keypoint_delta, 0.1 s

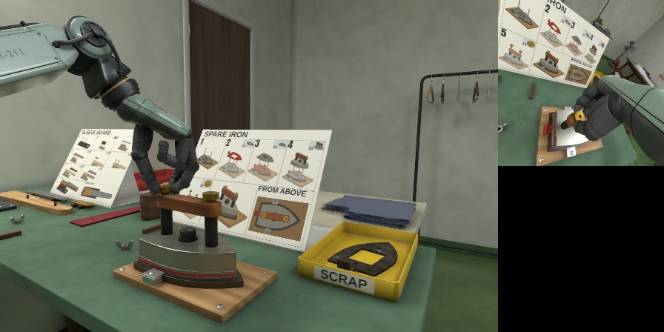R -157 103 580, 0 100 0, 91 0 42, 15, tips 15 38 147, 32 71 150, 7 72 149, -13 51 67. Base. Camera 1108, 0 12 99, 100 0 0

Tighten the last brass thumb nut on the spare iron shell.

R500500500512500510490500486t512529489i496485494m500485493r500500500 B500500500
